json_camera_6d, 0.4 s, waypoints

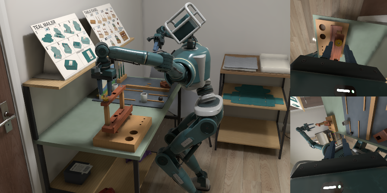R 69 -321 2161, -25 79 -56, 16 60 78, 24. L -190 -19 1465, 2 92 40, -92 -14 37, 36. Base. Camera 835, -3 -92 -39
{"right": {"position": [0.069, -0.321, 2.161], "rotation": [-0.953, -0.107, 0.282, 0.163, 0.604, 0.780], "gripper": 0.024}, "left": {"position": [-0.190, -0.019, 1.465], "rotation": [-0.394, 0.372, -0.840, -0.919, -0.139, 0.369], "gripper": 0.036}, "base": [0.000, 0.000, 0.000]}

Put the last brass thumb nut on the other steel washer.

{"right": {"position": [0.068, -0.321, 2.161], "rotation": [-0.953, -0.106, 0.282, 0.164, 0.604, 0.780], "gripper": 0.024}, "left": {"position": [-0.161, -0.041, 1.499], "rotation": [-0.249, 0.496, -0.832, -0.943, -0.320, 0.091], "gripper": 0.036}, "base": [0.000, 0.000, 0.000]}
